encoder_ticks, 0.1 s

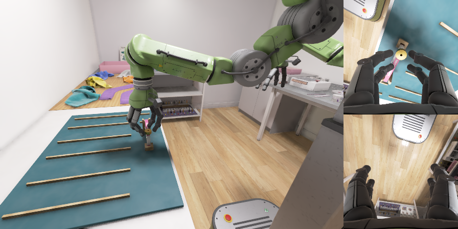R joints -26 -44 72 89 112 158 32, 332 -71 171, 0 0 -100, -28 96 0, 126, tips 18 -74 147, 18 74 147, -18 74 147, -18 -74 147. L joints 77 -22 58 67 134 129 -7, 163 560 83, 0 0 -100, -45 89 0, 32, tips 18 24 147, 18 -24 146, -18 -23 147, -18 24 146. Torso joints 787. Base. Camera -318 566 370, 88 -18 -44, -19 -98 2
1747,1545,2863,3060,3318,3843,2410,126,18,-74,147,18,74,147,-18,74,147,-18,-74,147,2929,1799,2704,2813,3570,3519,1964,32,18,24,147,18,-24,146,-18,-23,147,-18,24,146,787,0,0,2048

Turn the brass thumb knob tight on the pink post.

1746,1545,2863,3060,3318,3843,2410,126,18,-74,147,18,74,147,-18,74,147,-18,-74,147,2929,1805,2699,2813,3568,3522,1988,32,18,25,146,18,-24,146,-18,-24,147,-18,23,146,787,0,0,2048
